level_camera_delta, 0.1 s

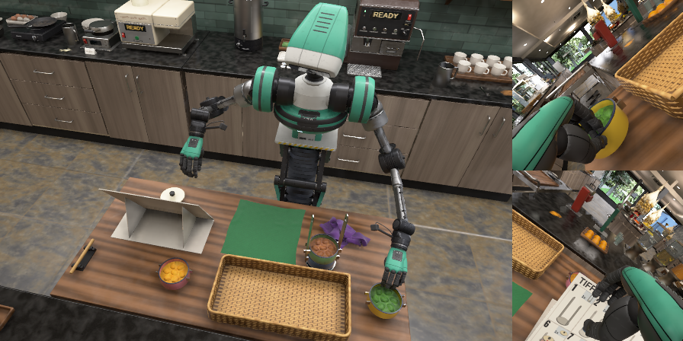R -226 970 1058, -3 99 -16, -21 -17 -96, 36, tips 15 21 125, 21 72 125, 4 73 125, -13 73 121, -27 75 110. L 494 1217 715, -13 93 -35, 35 38 86, 0, tips 17 -41 123, 21 -55 126, 5 -53 124, -12 -58 121, -27 -51 109. Base. Camera 2103, 1 67 74, 100 -1 0

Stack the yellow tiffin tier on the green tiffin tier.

R500500501t500500500l500500500 L500448500500500500500t503465480i498524488m500511494r500505498l500499500 B500500500
